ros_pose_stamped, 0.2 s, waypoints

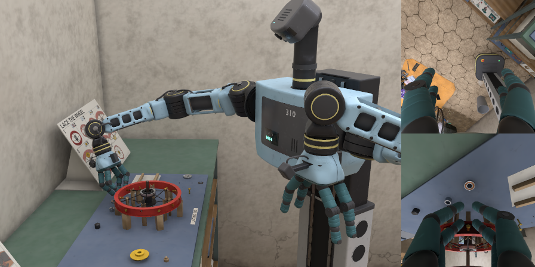R 448 -457 71, -17 38 -91, -90 -43 0, 13, tips 19 -14 131, 19 15 131, -19 15 131, -19 -15 131. L 331 340 294, 0 0 -100, 0 -100 0, 112, tips 19 66 131, 19 -66 131, -19 -66 131, -19 66 131. Base. Camera 867 844 683, -48 -83 -30, -86 51 -2
right_pose: {position: {x: 0.4476, y: -0.4568, z: 0.0705}, orientation: {x: -0.826, y: 0.522, z: 0.178, w: 0.115}}
right_gripper: {position: 0.0125}
right_thumb: {thumb_x: 0.0186, thumb_y: -0.0142, thumb_z: 0.1308}
right_index: {index_x: 0.0186, index_y: 0.0145, index_z: 0.1310}
right_middle: {middle_x: -0.0186, middle_y: 0.0151, middle_z: 0.1310}
right_ring: {ring_x: -0.0186, ring_y: -0.0153, ring_z: 0.1310}
left_pose: {position: {x: 0.3314, y: 0.3397, z: 0.2935}, orientation: {x: -1.000, y: 0.000, z: 0.001, w: 0.001}}
left_gripper: {position: 0.1117}
left_thumb: {thumb_x: 0.0186, thumb_y: 0.0661, thumb_z: 0.1310}
left_index: {index_x: 0.0186, index_y: -0.0661, index_z: 0.1310}
left_middle: {middle_x: -0.0186, middle_y: -0.0661, middle_z: 0.1310}
left_ring: {ring_x: -0.0186, ring_y: 0.0661, ring_z: 0.1310}
base: {forward: 0.0000, left: 0.0000, turn_left: 0.000}

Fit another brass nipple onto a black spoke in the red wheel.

right_pose: {position: {x: 0.4483, y: -0.4595, z: 0.0698}, orientation: {x: -0.826, y: 0.522, z: 0.176, w: 0.114}}
right_gripper: {position: 0.0127}
right_thumb: {thumb_x: 0.0186, thumb_y: -0.0142, thumb_z: 0.1316}
right_index: {index_x: 0.0186, index_y: 0.0142, index_z: 0.1309}
right_middle: {middle_x: -0.0186, middle_y: 0.0152, middle_z: 0.1311}
right_ring: {ring_x: -0.0186, ring_y: -0.0152, ring_z: 0.1309}
left_pose: {position: {x: 0.3314, y: 0.3395, z: 0.2936}, orientation: {x: -1.000, y: 0.000, z: 0.001, w: 0.000}}
